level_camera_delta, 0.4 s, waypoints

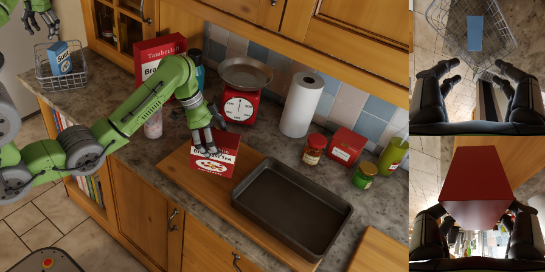R 87 712 723, 48 87 -13, 26 1 97, 62, tips 18 -39 146, 18 40 146, -18 40 146, -18 -39 146. L -564 677 1248, 0 100 0, 95 0 -32, 63, tips 18 40 146, 18 -39 146, -18 -39 146, -18 39 146. Camera 903, 5 69 73, 100 -7 0

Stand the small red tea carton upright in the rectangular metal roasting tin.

R637502441501495499485t500521496i500469492m500469492r500531492 L500500500500500500501t500500500i500500500m500500500r500500500
